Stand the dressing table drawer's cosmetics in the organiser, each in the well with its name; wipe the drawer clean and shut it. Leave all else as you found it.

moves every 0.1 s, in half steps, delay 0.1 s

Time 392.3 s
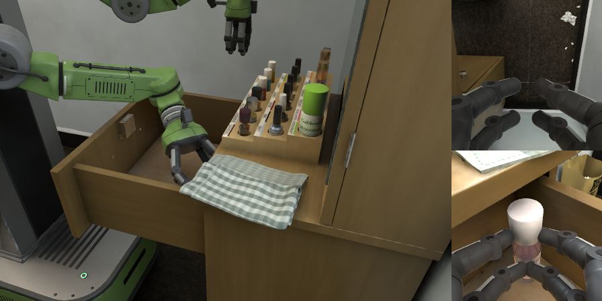C534 R489614387538550422410500456020t519482647i518518647m482504646r482494646e398556408 L509586508500600500530500596012t518514647i518486646m482486646r482514647e438552498

R461498537500514500500t500518492i500473487m500476486r500524486
R461498537500518500500t500519491i500472486m500475484r500525485
R461500537500520500500i500471486r500526485
R464498539500522500500
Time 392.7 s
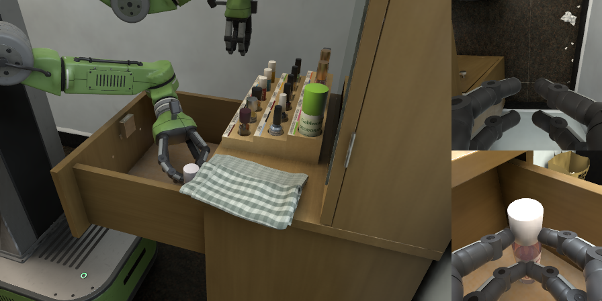C534 R481614395531550419406500465020t519482646i518518646m482504646r482494646e398556411 L509586508500600500530500596012t518514647i518486646m482486646r482514647e438552498

R464500539500524500500
R467500536500524500500
R473502527500522500500
R482504516500516500500
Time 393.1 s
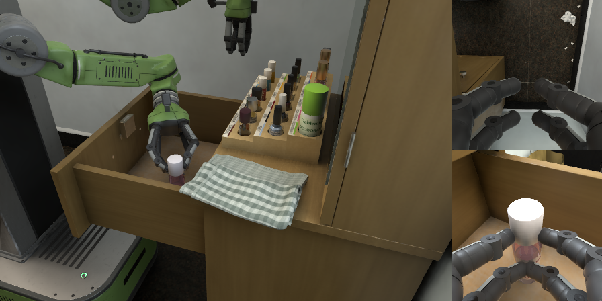C534 R473614403518549415402500479019t519482646i518518646m482504646r482494646e403554417 L509586508500600500530500596012t518514647i518486646m482486646r482514647e438552498

R492506507
R496504501
R497502499503502501500
hold
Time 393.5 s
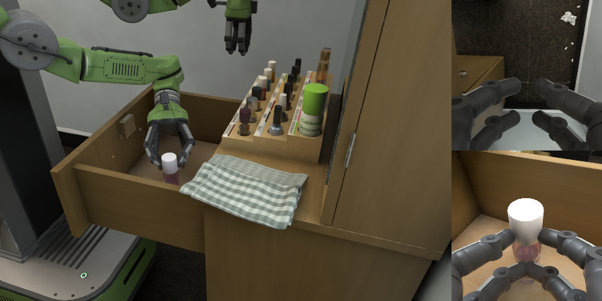C534 R471616405512549414401500486019t519482646i518518646m482504646r482494646e406553419 L509586508500600500530500596012t518514647i518486646m482486646r482514647e438552498

hold
hold
Rt500510496i500485494m500487493r500514493
Rt500500501i500499500m500499500r500501500
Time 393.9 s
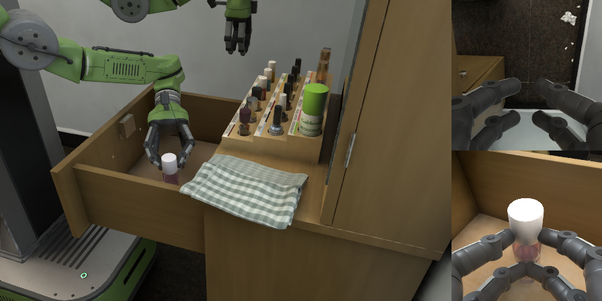C534 R471616405511550414401500487019t519482646i518518646m482504646r482494646e406552419 L509586508500600500530500596012t518514647i518486646m482486646r482514647e438552498

Rt500499500i500501500m500501500r500499500
Rt500499500i500501500m500501500r500498500
Rt500499499i500502499m500501499r500498499
Rt500498499i500502499m500502499r500498499
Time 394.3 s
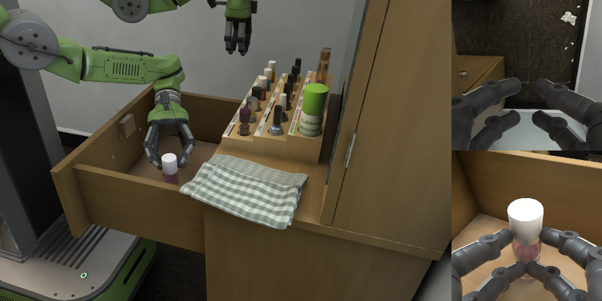C534 R471616405511550414401500487024t519480647i518520647m482506646r482492646e406552419 L509586508500600500530500596012t518514647i518486646m482486646r482514647e438552498

Rt500491500i500508500m500513500r500488500
Rt500487500i500512500m500523501r500480501
Rt500490500i500509500
Rt500496500i500504500r500488500
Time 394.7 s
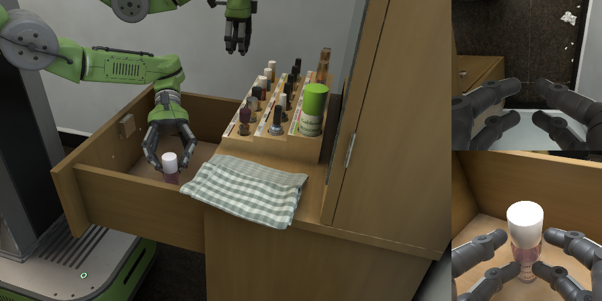C534 R471616405511550414401500487039t519472646i518527647m482517646r482482646e406552419 L509586508500600500530500596012t518514647i518486646m482486646r482514647e438552498

Rt500501500r500495500
Rt500503500i500499500m500502500
hold
hold
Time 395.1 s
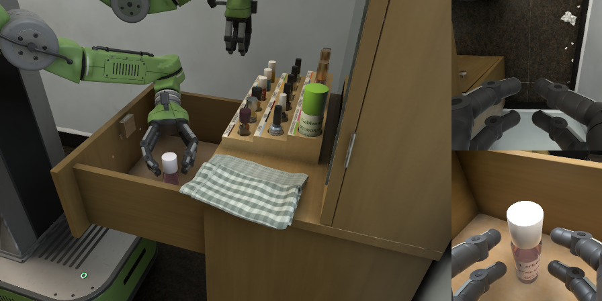C534 R471616405511550414401500487046t519469646i518531646m482529647r482471646e406552419 L509586508500600500530500596012t518514647i518486646m482486646r482514647e438552498

hold
R497488511
R495474523502498499500
R495464523520496496500
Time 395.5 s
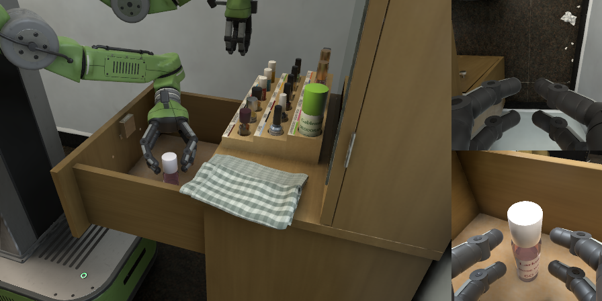C534 R471614407511550414401500487044t519470646i518530646m482530647r482471646e406552419 L509586508500600500530500596012t518514647i518486646m482486646r482514647e438552498

R494460514538494494500e449492457
R492468509544490499500
R490482503538488507500
R493492498525490513500
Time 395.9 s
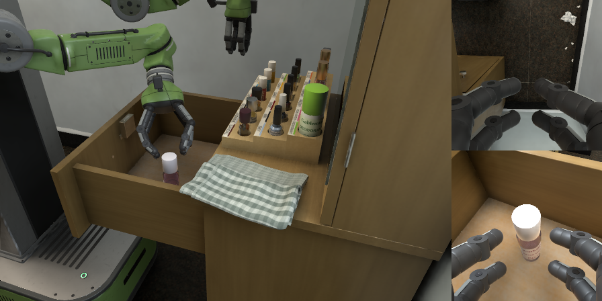C534 R470608411517570430402505482044t519470646i518530646m482530647r482471647e397551413 L509586508500600500530500596012t518514647i518486646m482486646r482514647e438551498

R498494494512494513500
hold
hold
R497498499
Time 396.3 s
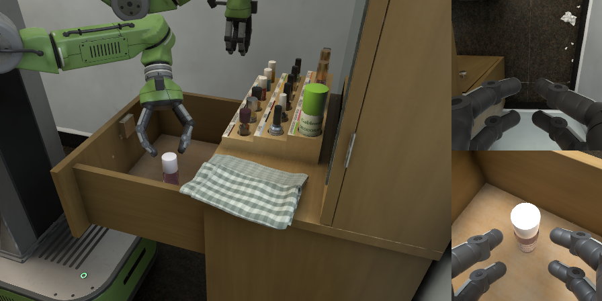C534 R469608410514576437402500478044t519470646i518530646m482530647r482471647e395550410 L509586508500600500529500596012t518514647i518486646m482486646r482514647e438551498

R497498499500500500500
hold
R499500498t500502500i500498500m500498500r500502500
R500504492t500503500i500495499m500495499r500505499
R502510485t500509498i500486497m500486497r500514497
R502512480502500499500t500502500i500497500m500497500r500503500
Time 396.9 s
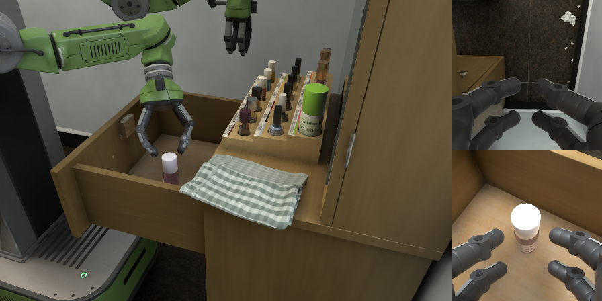C534 R469608410514576437402500478041t519472646i518529646m482528646r482472646e395550410 L509586508500600500530500596012t518514647i518486646m482486646r482514647e438551498

R502514480t500499501i500503501m500503501r500497501
R502514480i500506502
R501510483
R501504489t500499500
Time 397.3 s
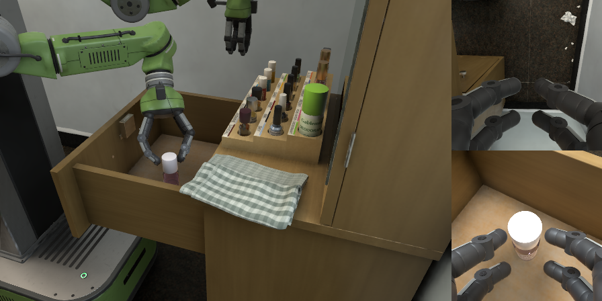C534 R470611405514577438402500478037t519473647i518527647m482526647r482474646e394552409 L509586508500600500530500596012t518514647i518486646m482486646r482514647e438551498

hold
hold
hold
Rt500505500i500495500m500495500r500505500
hold
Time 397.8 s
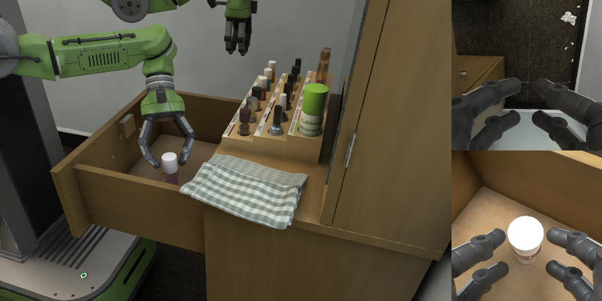C534 R471612405514577438402500478038t519473647i518527647m482527647r482473646e394552408 L509586508500600500530500596012t518514647i518486646m482486646r482514647e438551498

Rt500505500i500495500m500495500r500505500
Rt500505500i500495500m500495500r500505500
Rt500501500i500494500m500495500r500505500
Ri500499500m500495500r500505500
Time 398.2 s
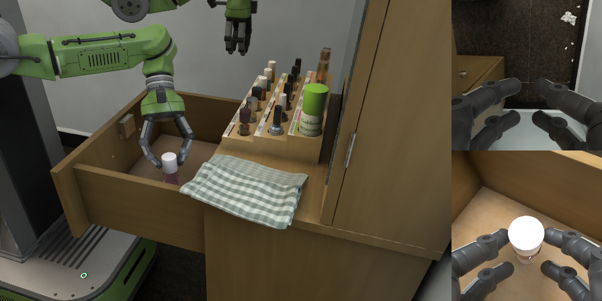C534 R471612405514577438402500478028t519478647i518522647m482521647r482479647e394552408 L509586508500600500530500596012t518514647i518486646m482486646r482514647e438551498

R497500499m500495500r500505500
Rm500495500r500505500
Rm500495500r500505500
Rm500495500r500505500
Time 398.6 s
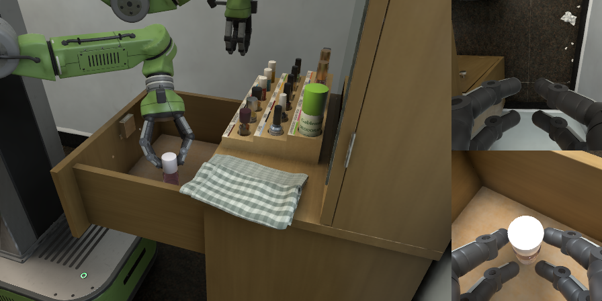C534 R471612405514577438402500478029t519477647i518522647m482515647r482485647e394552408 L509586508500600500530500596012t518514647i518486646m482486646r482514647e438551498

Rm500495500r500505500
Rm500495500r500505500
Rm500495500r500505500
Rm500495500r500505500
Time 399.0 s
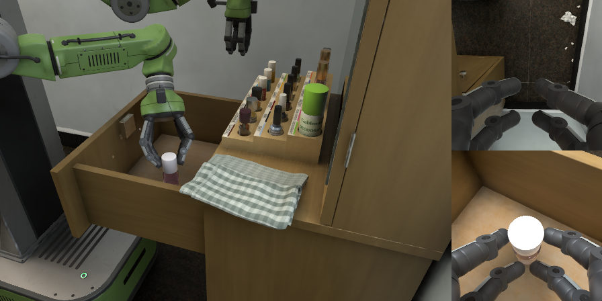C534 R471612405514577438402500478029t519477647i518522647m482509647r482491647e394552408 L509586508500600500530500596012t518514647i518486646m482486646r482514647e438551498

Rt500504499i500494498m500496498r500504498
Rt500512496i500483494m500487493r500513493
Rt500518493i500474489m500478487r500522487
Rt500518493
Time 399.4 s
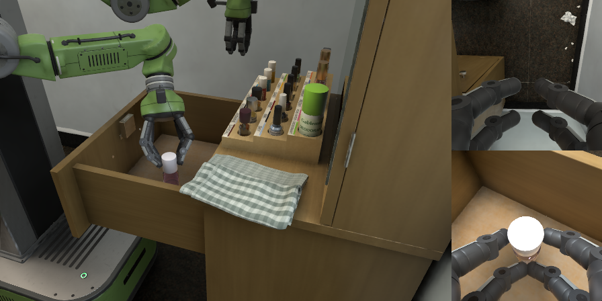C534 R470612405514577438402500478026t519479647i518521646m482506646r482494645e394552408 L509586508500600500530500596012t518514647i518486646m482486646r482514647e438551498

Rt500518493i500475490m500479488r500521488
hold
hold
R503478501
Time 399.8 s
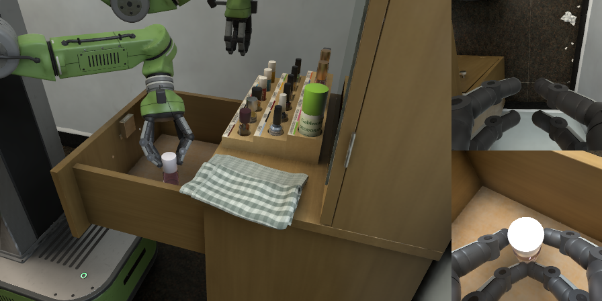C534 R470612404514577438402500478025t519480646i518520646m482505645r482495645e394552408 L509586508500600500530500596012t518514647i518486646m482486646r482514647e438551498

R509454501
R520428502504496499500
R528410502508492498500i500474489m500478487r500522487
R532400501511488494500t500520492i500472488m500476486r500524486
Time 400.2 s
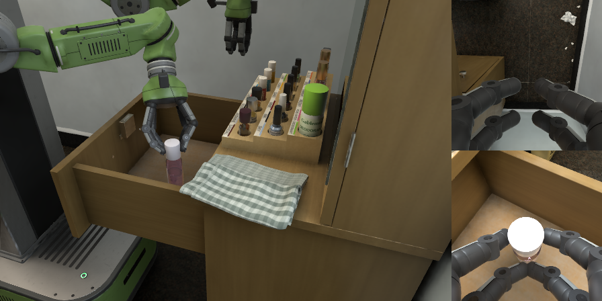C534 R474601405516578439403501476024t519480646i518520646m482505645r482495645e395550408 L509586508500600500530500596012t518514647i518486646m482486646r482514647e438551498

R533398498513484494500
R535398497513482494500
R535400497513480494500
R539400496513478494500
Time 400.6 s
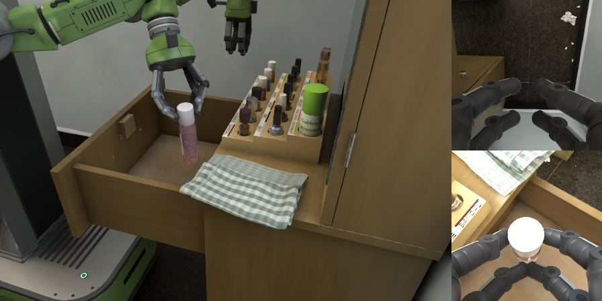C534 R481580405526582449407508465024t519480646i518520646m482505645r482495645e395544407 L509586508500600500530500596012t518514647i518486646m482486646r482514647e438551498

R540402494510476493500
R546402494506476494500
R549406495503476495500
R558410497499476498500
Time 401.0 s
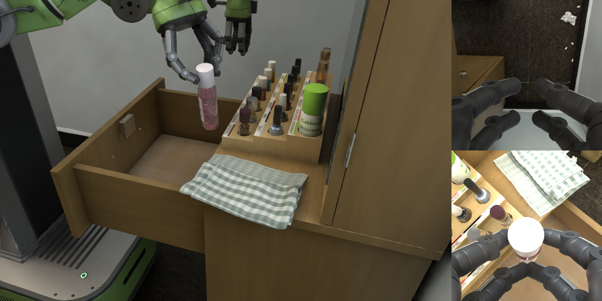C534 R491560405537584460414514450024t519480646i518520646m482505645r482495645e399538407 L509586508500600500530500596012t518514647i518486646m482486646r482514647e438551498

R562416497496476499500
R572424496493474498500
R578434496489472497500
R589452495487470498500
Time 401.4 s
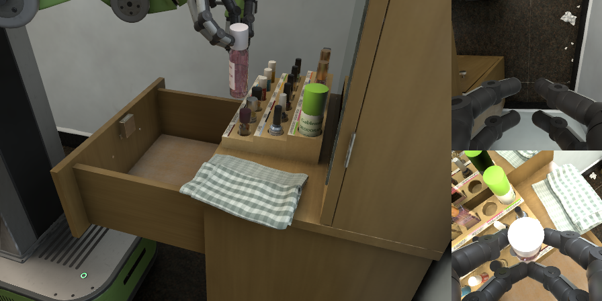C534 R505544404544583465425512435024t519480646i518520646m482505645r482495645e410529409 L509586508500600500530500596012t518514647i518486646m482486646r482514647e438551498

R596472497485470498500
R597500495482470497500
R594524493484474497500
R579546490489480497500
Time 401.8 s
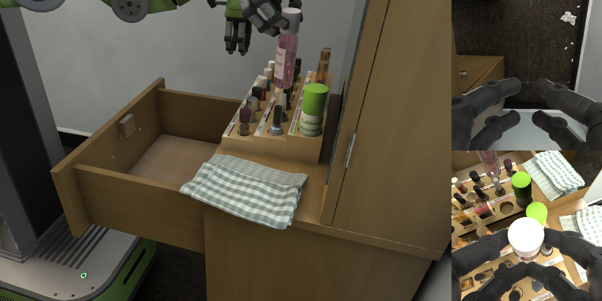C534 R526540403551579465440503420024t519480646i518520646m482505645r482495645e424523410 L509586508500600500530500596012t518514647i518486646m482486646r482514647e438551498

R559556488492486496500
R536552489
R519536494
R507518496
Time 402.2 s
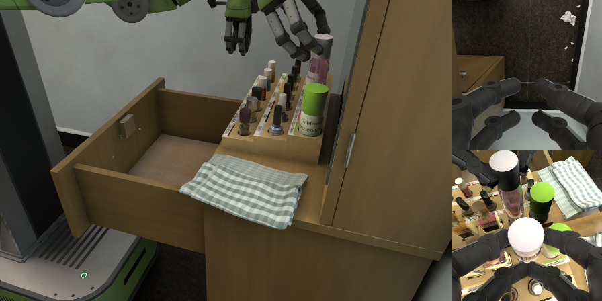C534 R538550401554577465446500416024t519480646i518520646m482505645r482495645e431525410 L509586508500600500530500596012t518514647i518486646m482486646r482514647e438551498

R499508498
hold
hold
hold
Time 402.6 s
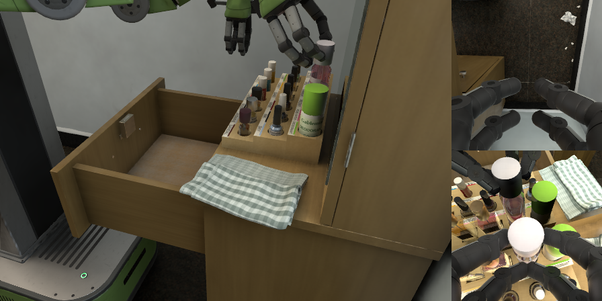C534 R538552401554577466446500416024t519480646i518520646m482505645r482495645e431526410 L509586508500600500530500596012t518514647i518486646m482486646r482514647e438551498

hold
R496500499
R496504499
R496508499
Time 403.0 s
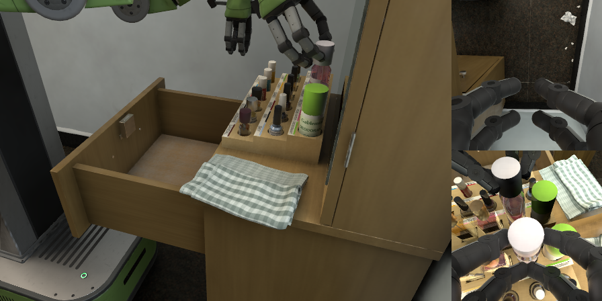C534 R538552401554577466446500416024t519480646i518520646m482505645r482495645e431526409 L509586508500600500530500596012t518514647i518486646m482486646r482514647e438551498

R496510499
R497510499
R497510499
R497512499
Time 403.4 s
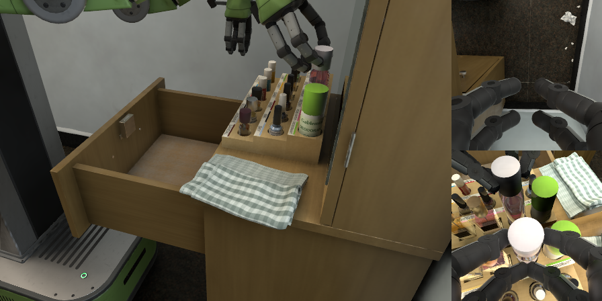C534 R538555401555576466446500416024t519480646i518520646m482505645r482495645e431528409 L509586508500600500530500596012t518514647i518486646m482486646r482514647e438551498

R497512499
R497510499
R497508499
R497510499
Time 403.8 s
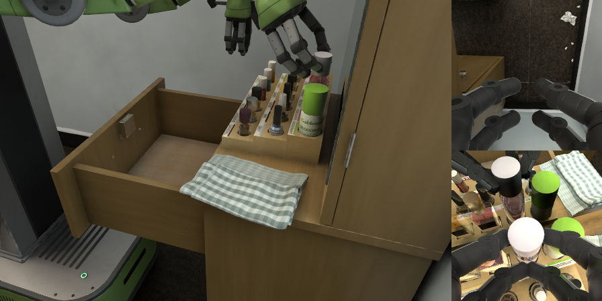C534 R538557401554576466446500416024t519480646i518520646m482505645r482495645e430528409 L509586508500600500530500596012t518514647i518486646m482486646r482514647e438551498

hold
hold
R497498499
hold
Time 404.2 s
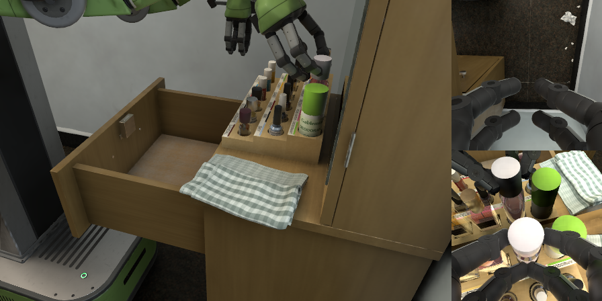C534 R538558401554577466446500416024t519480646i518520646m482505645r482495645e430529409 L509586508500600500530500596012t518514647i518486646m482486646r482514647e438551498

Rt500517494i500476491m500479489r500520489
Rt500507498i500490497m500491496r500509496
Rt500499500i500500501m500501500r500499500
Rt500499500i500501500
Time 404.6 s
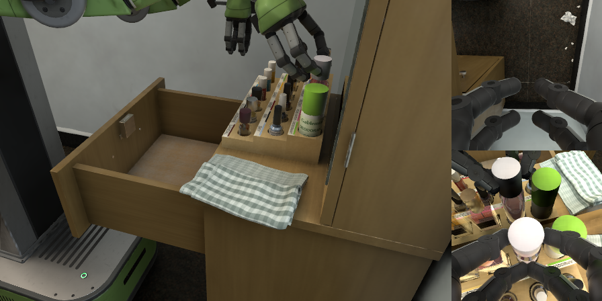C534 R538558401554577466446500416025t519479647i518521647m482506646r482495645e430529409 L509586508500600500530500596012t518514647i518486646m482486646r482514647e438551498

Rt500499500i500501500m500501500r500499500
Rt500498499i500502499m500502499r500498499
Rt500496500i500504500m500505500r500495500
Rt500492500i500508500m500515501r500485501
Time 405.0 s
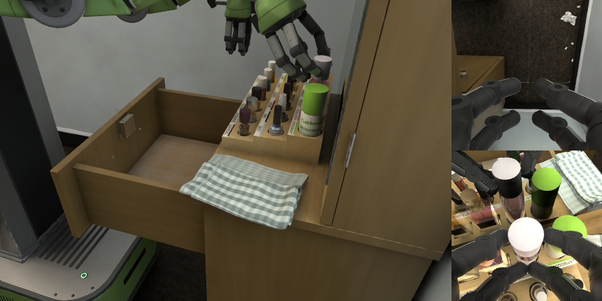C534 R538558401555576466446500416031t519477646i518523647m482508645r482492645e430529409 L509586508500600500530500596012t518514647i518486646m482486646r482514647e438551498

Ri500506500m500517501r500483501
Rt500497500i500502500m500514501r500486501
Rt500501500i500498500
Rt500503500
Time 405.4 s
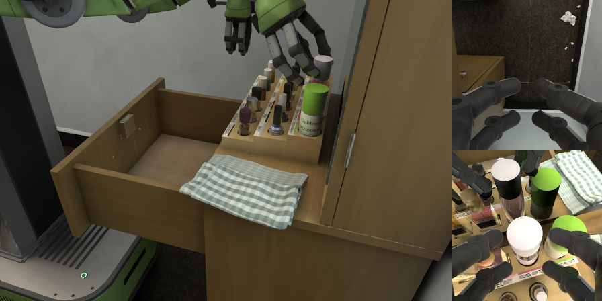C534 R538558401555576466446500416043t519470647i518529647m482524646r482476646e430529409 L509586508500600500530500596012t518514647i518486646m482486646r482514647e438551498

Rt500503500r500498500
hold
hold
R483482505 Lt500501500i500498500m500498500r500502500
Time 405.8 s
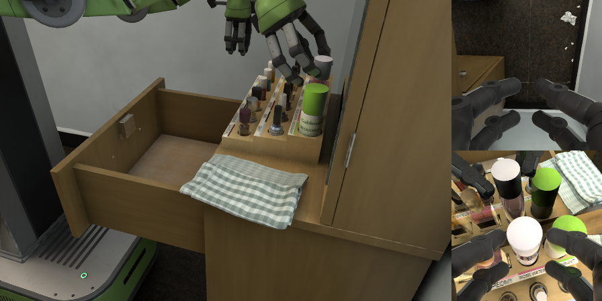C534 R538558401555576466446500416038t519473647i518527647m482526647r482474646e430529409 L509586508500600500530500596012t518514647i518486646m482486646r482514647e438551498

R465468509502504499500 L499496496t500507500i500493500m500493500r500507500
R441470498512520498500 L505494477t500512500i500487500m500488500r500513500
R424486480524538497500 L513490454500502500500t500516500i500483500m500484500r500517500
R426502465530554495500 L516482424502504499500t500517500i500481500m500482500r500518500
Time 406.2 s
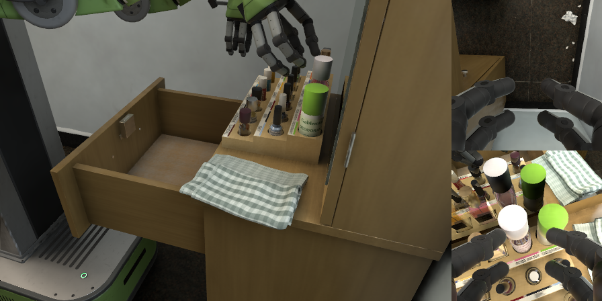C534 R530554401552578465439506421037t519473647i518527647m482526647r482473646e426530409 L510586505500600500530500596029t518523647i518478646m482478646r482522647e438551498

R436514457532560494500 L513476402502504499500t500515500i500484500m500483500r500516500
R447520452532564496500 L508472391502504499500
R450522449530564497500 L501472391500506500500m500494500
R450522447529564497500 L495470390500506500500t500502500
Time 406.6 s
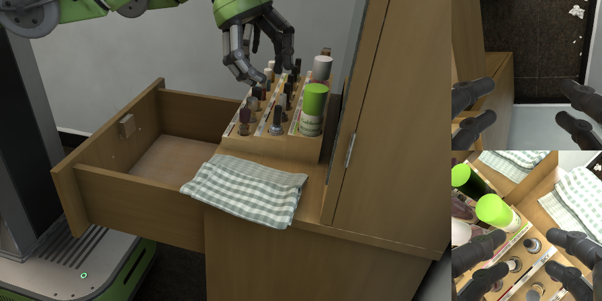C534 R517557393541584464413523456037t519473647i518527647m482526647r482473646e420533406 L513581485500600502533498595063t518540647i518461646m482460647r482539647e441547492

R448524443526564496500 L490470390500506500500
R449524437527566498500 L489470390500506500500i500499500
R447526431525566500500 L489472390
R443526426523566501500 L489474390498504501500
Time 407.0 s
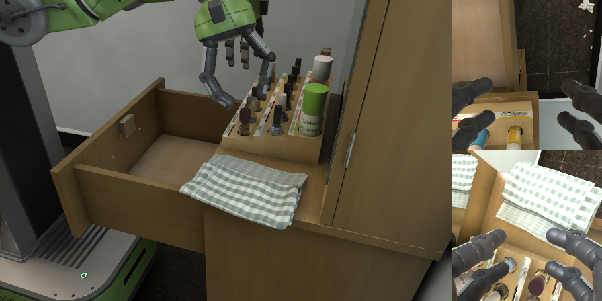C534 R507562380527590466405530504037t519473647i518527647m482526647r482473646e418534401 L511575462500600503537498593065t518541647i518460646m482459647r482540647e442540484

R442528422521566502500 L488474388498504501500
R439526421521566502500 L486476389498504501500
R437528421521566502500 L487478391498504501500
R439528425521566500500 L487480391496504499500
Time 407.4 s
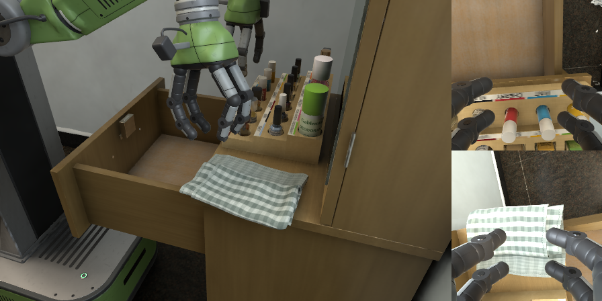C534 R494568364511595472418525551037t519473647i518527647m482526647r482473646e416536395 L509571439499600503539498592066t518541647i518459646m482459647r482540647e445534474

R442528428519566500500 L489480390496504499500
R442528435516566499500 L490484390493504498500
R443528440516566497500 L492486389491504499500
R443528447515566495500 L493492391489504497500
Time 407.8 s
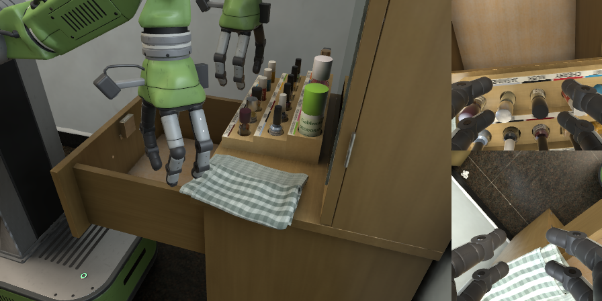C534 R482575350501598483452516586037t519473647i518527647m482526647r482473646e413538387 L507568416499600500542500591066t518541647i518459646m482459647r482540647e449528463

R442528449513566496500 L495494390487504498500
R437528453513568496500 L495498390484504497500
R434528456513566496500 L499502391484506495500
R428528458511560496500 L502510392482506495500
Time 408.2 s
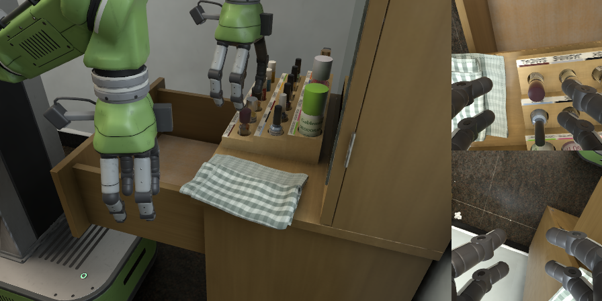C534 R469581340499600494499506600037t519473647i518527647m482526647r482473646e408542382 L506567392500600492544507589066t518541647i518459646m482459647r482540647e452524451

R427526462510550497500e464512492 L503516396482506495500
R438520476506532500500 L505524404482506495500
R456510487503516501500 L507530416486504494500
R477502495 L507528441491502497500
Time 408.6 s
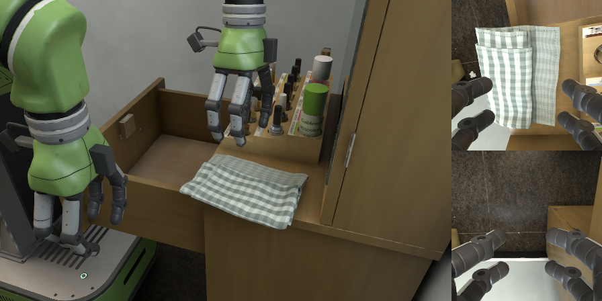C534 R456586333500600500529500596037t519473647i518527647m482526647r482473646e400545381 L507571370501598482548515586066t518541647i518459646m482459647r482540647e455520440

L506524465493502498500
L504514486
hold
hold
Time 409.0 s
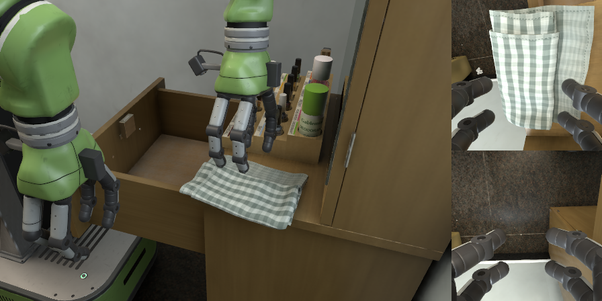C534 R454586332500600500530500595037t519473647i518527647m482526647r482473646e399546381 L508576363502598479549517585066t518541647i518459646m482459647r482540647e457515435

hold
hold
hold
R499498504 L499498504
L500498506
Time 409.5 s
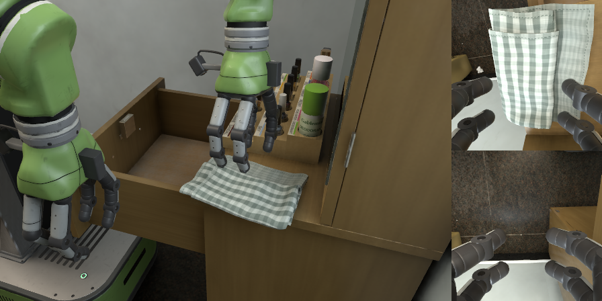C534 R454586332500600500530500595037t519473647i518527647m482526647r482473646e399545381 L508576363502598478549518585066t518541647i518459646m482459647r482540647e457515436

R497498505 L500498506
hold
hold
hold
L503520501
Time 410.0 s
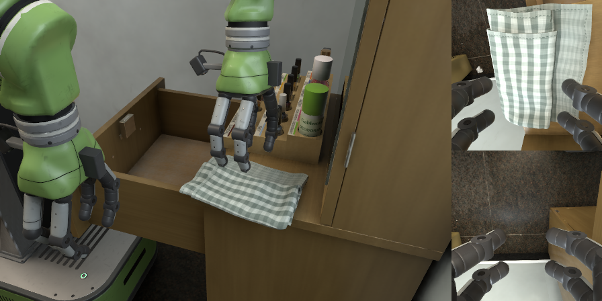C534 R454586333500600500530500595037t519473647i518527647m482526647r482473646e399546382 L508576363502598478549518585066t518541647i518459646m482459647r482540647e457516436

L506540500502500499500
L505550503
L503546501
L501538502
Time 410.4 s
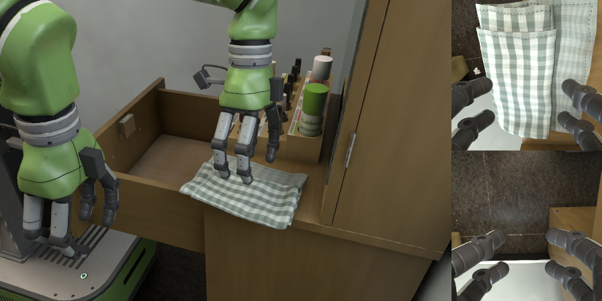C534 R454586333500600500530500595037t519473647i518527647m482526647r482473646e399546382 L510584363502598480549517585066t518541647i518459646m482459647r482540647e458513434

L499524503
R499498503 L499512503
hold
hold
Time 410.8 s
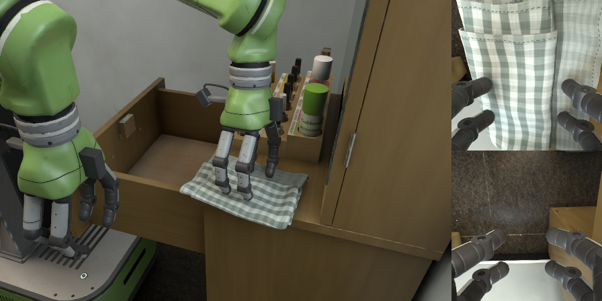C534 R454586333500600500530500595037t519473647i518527647m482526647r482473646e399546382 L510589363502598479549517585065t518541647i518459646m482459647r482540647e459512433

hold
Lt500497500i500503500m500503500r500497500
Lt500495500i500505500m500505500r500495500
hold
Lt500495500i500505500m500505500r500495500
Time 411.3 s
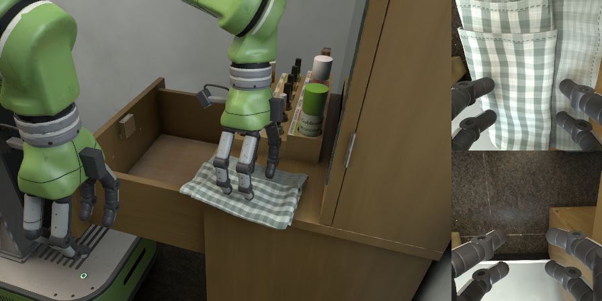C534 R454586333500600500530500595037t519473647i518527647m482526647r482473646e399546382 L510589363503598480549517585060t518538647i518462646m482462647r482537647e459511433

Lt500495500i500505500m500505500r500495500
Lt500495500i500505500m500505500r500495500
Lt500495500i500505500m500505500r500495500
Lt500495500i500505500m500505500r500495500
